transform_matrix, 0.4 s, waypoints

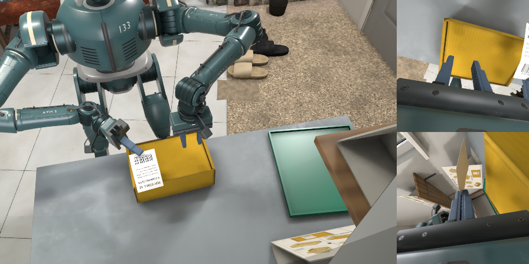R 479 23 921, 78 60 -14, -24 9 -97, 0. L 492 180 934, 0 -1 -100, 0 -100 1, 35. Base. Camera 1142 35 1824, -60 15 -79, 26 97 -1
right matrix: 0.573 -0.237 0.785 0.479 -0.792 0.089 0.604 0.023 -0.213 -0.967 -0.137 0.921; gripper: 0.000
left matrix: 1.000 0.004 -0.003 0.492 0.004 -1.000 -0.006 0.180 -0.003 0.006 -1.000 0.934; gripper: 0.035
base: 0.000 0.000 0.000

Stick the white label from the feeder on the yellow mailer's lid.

right matrix: 0.555 -0.344 0.758 0.425 -0.807 -0.001 0.591 0.081 -0.202 -0.939 -0.278 0.920
left matrix: 1.000 0.002 -0.001 0.492 0.002 -1.000 -0.005 0.180 -0.001 0.005 -1.000 0.934
base: 0.000 0.001 0.001
